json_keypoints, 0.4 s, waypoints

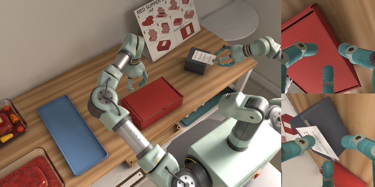R 456 -424 89, 66 39 -64, -71 59 -38, 44, tips 0 -30 147, 26 15 146, -26 15 146. L 534 51 141, 0 0 -100, 100 1 0, 36, tips 0 26 147, 22 -13 147, -23 -13 147. Base. Camera -129 481 1058, 51 -36 -78, -58 -81 -1
{"right": {"points": [377.0, -470.8, 166.0, 479.1, -443.1, 101.0, 433.6, -405.7, 76.7], "thumb": [0.0, -29.9, 146.7], "index": [25.8, 15.0, 146.2], "middle": [-25.9, 14.8, 146.3]}, "left": {"points": [533.4, 50.8, 261.0, 561.5, 51.6, 141.1, 505.8, 51.0, 141.0], "thumb": [0.0, 25.6, 146.7], "index": [22.4, -13.0, 146.8], "middle": [-22.5, -12.8, 146.9]}, "base": [0.0, 0.0, 0.000]}

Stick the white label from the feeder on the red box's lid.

{"right": {"points": [395.4, -460.7, 163.2, 497.5, -432.3, 98.5, 451.8, -395.1, 74.1], "thumb": [0.0, -29.8, 146.2], "index": [25.8, 15.0, 146.4], "middle": [-26.2, 15.0, 146.4]}, "left": {"points": [533.2, 50.9, 261.1, 561.3, 51.6, 141.1, 505.6, 51.1, 141.0], "thumb": [0.0, 26.3, 147.0], "index": [22.1, -13.4, 147.0], "middle": [-22.5, -13.3, 147.1]}, "base": [0.1, 0.0, 0.000]}
